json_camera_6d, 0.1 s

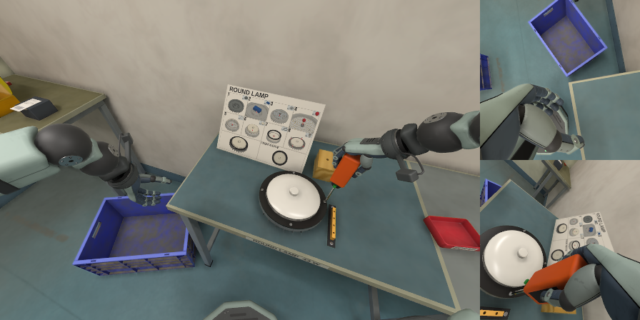R 284 24 496, 0 68 74, -67 -55 50, 35, tips 11 14 104, 17 62 105, 2 63 105, -11 63 103. L -229 84 542, 69 21 69, 64 -62 -45, 56, tips 13 -5 104, 17 -74 105, 3 -74 105, -11 -74 102. Base. Camera 1455, 0 -68 -73
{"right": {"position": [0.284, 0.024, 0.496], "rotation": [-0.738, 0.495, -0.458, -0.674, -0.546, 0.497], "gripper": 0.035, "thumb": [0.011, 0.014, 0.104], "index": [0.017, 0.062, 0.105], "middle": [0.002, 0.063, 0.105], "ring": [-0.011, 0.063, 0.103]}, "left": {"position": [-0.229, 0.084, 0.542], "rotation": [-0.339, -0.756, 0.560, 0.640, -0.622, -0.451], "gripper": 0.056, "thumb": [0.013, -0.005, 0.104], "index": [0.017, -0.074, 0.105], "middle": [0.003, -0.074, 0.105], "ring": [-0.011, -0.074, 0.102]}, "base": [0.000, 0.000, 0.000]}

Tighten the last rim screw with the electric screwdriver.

{"right": {"position": [0.283, 0.025, 0.497], "rotation": [-0.738, 0.495, -0.458, -0.674, -0.546, 0.497], "gripper": 0.020, "thumb": [0.013, 0.058, 0.084], "index": [0.017, 0.036, 0.096], "middle": [0.003, 0.048, 0.100], "ring": [-0.009, 0.054, 0.101]}, "left": {"position": [-0.229, 0.084, 0.542], "rotation": [-0.340, -0.755, 0.560, 0.640, -0.622, -0.451], "gripper": 0.056, "thumb": [0.013, -0.005, 0.104], "index": [0.018, -0.074, 0.105], "middle": [0.003, -0.073, 0.105], "ring": [-0.010, -0.074, 0.102]}, "base": [0.000, 0.000, 0.000]}
